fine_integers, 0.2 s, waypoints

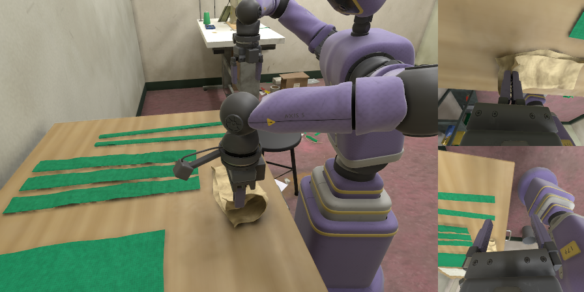R 339 -111 134, 0 0 -100, -91 -41 0, 68. L 372 314 46, 1 -4 -100, 19 -98 4, 2. Camera 387 685 401, 4 -84 -54, -100 -3 -3
33909,-11063,13380,-26334,17043,1,6800,37177,31407,4589,30899,2996,26,192

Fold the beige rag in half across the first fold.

33919,-11070,13367,-26324,17043,3,6800,36103,31922,3780,30905,2992,23,0
